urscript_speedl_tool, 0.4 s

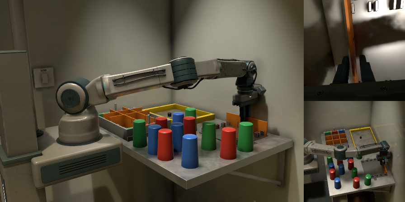R 396 361 1237, 5 100 3, -82 5 -57, 19. Base. Camera 413, -1 21 98, 100 3 0

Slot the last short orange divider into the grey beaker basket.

speedl(in_tool([0.000, 0.000, -0.004, 0.00, 0.00, 0.00]), a=5)
rq_move(255)
set_base([0.000, 0.000, 0.000])
